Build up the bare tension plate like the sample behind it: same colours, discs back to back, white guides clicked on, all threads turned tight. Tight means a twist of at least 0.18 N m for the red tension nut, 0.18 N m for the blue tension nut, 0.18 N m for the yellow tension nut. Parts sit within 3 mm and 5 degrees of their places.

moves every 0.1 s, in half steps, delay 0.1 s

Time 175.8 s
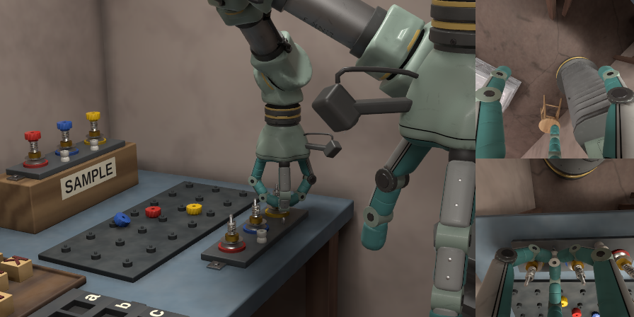C516 R520606543500600500413500450010t500487632i511506632m489507632e501499497 L540551363500600500442500581142t500582647i571459647m429459647e597508325

R504502500
Ri479489481m519486480
hold
hold
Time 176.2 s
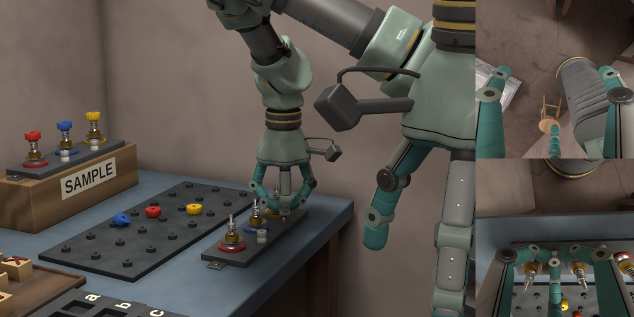C516 R521607543500600500413500450010t500487632i511506632m489507632e500499498 L540551363500600500442500581142t500582647i571459647m429459647e597508325

R503498501
R501500502
R501504502
R500508500
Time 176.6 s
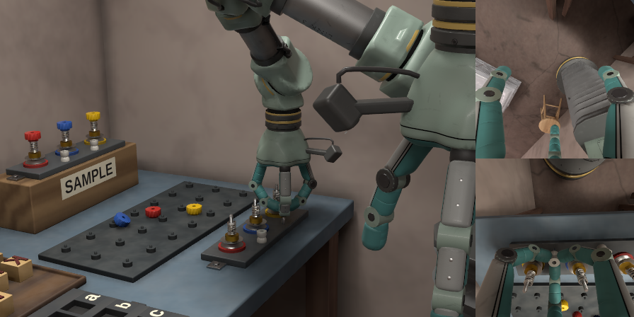C516 R521607543500600500413500450010t500487632i511507632m489507632e500499498 L540551363500600500442500581142t500582647i571459647m429459647e597508325

R502510499
R502512499
R503514501
R503516501
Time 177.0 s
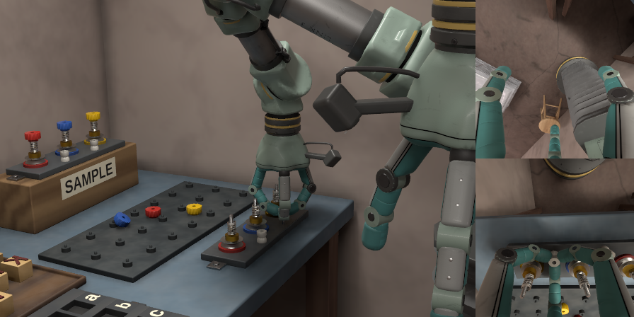C516 R520610543500600500413500450010t500487632i511507632m489507632e499501499 L540551363500600500442500581142t500582647i571459647m429459647e597508325

R503516501
R502516499
R502516499
R502518499
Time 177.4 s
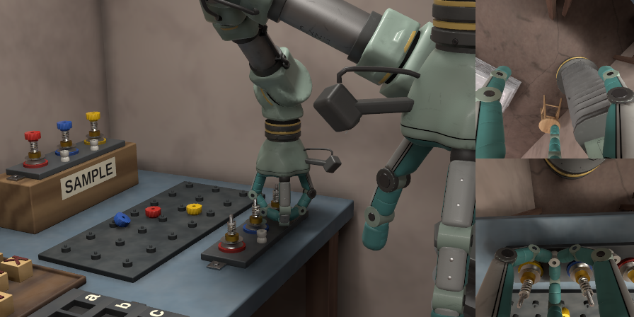C516 R520612543500600501413500450010t500487632i511507632m489507632e499503500 L540551363500600500442500581142t500582647i571459647m429459647e597508325

R502518499
Ri479488481m521488481
R503508501
R503502501
R503496501
